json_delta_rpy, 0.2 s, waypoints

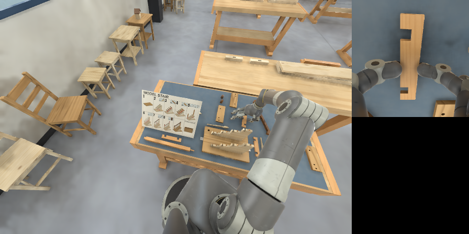R 743 80 29, -1 2 -100, -28 96 2, 21, tips 0 -24 158, 30 97 175, 0 20 160, -30 98 175. Base. Camera -5 200 869, 42 33 -84, 62 -78 0

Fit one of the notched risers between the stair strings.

{"arm": {"position": {"x": -8.0, "y": -5.2, "z": 17.9}, "rotation": {"roll": 5.2, "pitch": 1.5, "yaw": 0.6}, "grip": 0.04, "thumb": {"thumb_x": 0.0, "thumb_y": 3.7, "thumb_z": -2.0}, "index": {"index_x": 0.0, "index_y": -3.0, "index_z": 1.0}, "middle": {"middle_x": 0.0, "middle_y": -6.1, "middle_z": -2.5}, "ring": {"ring_x": 0.0, "ring_y": -1.1, "ring_z": 0.5}}, "base": {"forward": 0.1, "left": 0.0, "turn_left": 0.0}}
